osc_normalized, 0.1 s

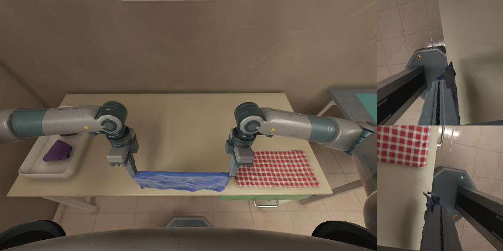R 340 -166 1039, -26 0 -97, -97 1 26, 1. L 341 213 1039, -26 0 -97, 97 -1 -26, 2. Base. Head 0 55. Camera 128 0 1651, 57 0 -82, 0 -100 0

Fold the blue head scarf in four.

[-0.042, 0.001, -0.062, -0.001, 0.021, 0.000, 0.99, -0.042, -0.001, -0.057, -0.001, 0.020, -0.013, 0.97, 0.000, 0.000, 0.000, 0.000, 0.000]
